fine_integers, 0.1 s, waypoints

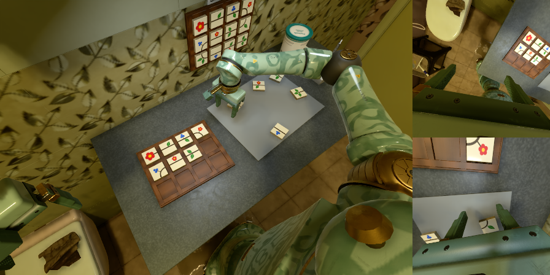R 503 -321 68, 1 0 -100, 100 0 1, 66. L 464 238 320, 0 0 -100, 0 -100 0, 110. Base. Camera 244 69 682, 33 -35 -88, -74 -67 -1
50341,-32066,6795,22228,22132,37,6573,46410,23806,31951,31410,7,-17,11000,0,0,0

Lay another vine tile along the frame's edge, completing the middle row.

50873,-38496,5488,21191,23089,-128,6573,46427,23717,31993,31418,7,-9,11000,-2,-11,6
